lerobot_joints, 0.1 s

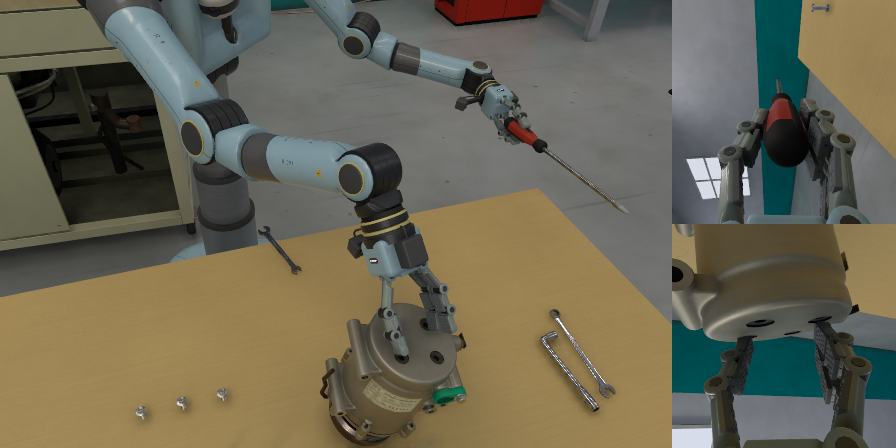R joints 56 17 52 -3 -70 15, 743 -481 233, 54 -33 -77, 45 89 -6, 61. L joints 38 14 46 98 -53 -4, 719 220 166, 71 -69 -11, -8 8 -99, 30. Torso joints 461. Camera 851 -938 824, -35 67 -65, 88 47 1
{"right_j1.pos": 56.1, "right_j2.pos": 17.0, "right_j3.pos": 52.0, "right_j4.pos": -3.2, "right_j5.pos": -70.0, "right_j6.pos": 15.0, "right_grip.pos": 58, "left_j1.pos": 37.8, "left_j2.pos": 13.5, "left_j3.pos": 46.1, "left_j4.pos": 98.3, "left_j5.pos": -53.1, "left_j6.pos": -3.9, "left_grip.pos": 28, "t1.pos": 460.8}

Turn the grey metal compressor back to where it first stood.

{"right_j1.pos": 57.3, "right_j2.pos": 16.8, "right_j3.pos": 51.1, "right_j4.pos": -3.8, "right_j5.pos": -70.7, "right_j6.pos": 15.1, "right_grip.pos": 58, "left_j1.pos": 37.7, "left_j2.pos": 13.6, "left_j3.pos": 46.1, "left_j4.pos": 98.6, "left_j5.pos": -53.1, "left_j6.pos": -4.1, "left_grip.pos": 1, "t1.pos": 460.9}
